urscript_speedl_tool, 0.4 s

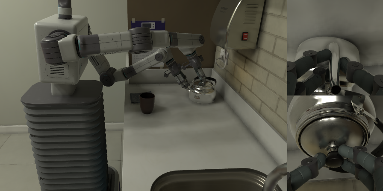R 344 493 1318, 50 87 6, -6 -3 100, 17, tips 0 -20 145, 12 12 146, -12 16 146. L 260 552 1366, 60 77 -23, 35 0 94, 2, tips 0 12 145, 12 -13 146, -12 -1 144. Camera 620, 0 42 91, 100 0 0

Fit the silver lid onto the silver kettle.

speedl(in_tool([0.003, 0.000, 0.009, 0.00, 0.00, 0.00]), a=5) # right
rq_move(252) # right
set_thumb([0.000, 0.008, -0.003]) # right
set_index([0.000, -0.005, -0.002]) # right
set_middle([0.000, -0.005, -0.003]) # right
speedl(in_tool([0.000, 0.000, 0.000, 0.00, 0.00, 0.00]), a=5) # left
rq_move(255) # left
set_thumb([0.000, 0.000, 0.000]) # left
set_index([0.000, 0.000, 0.000]) # left
set_middle([0.000, 0.000, 0.000]) # left
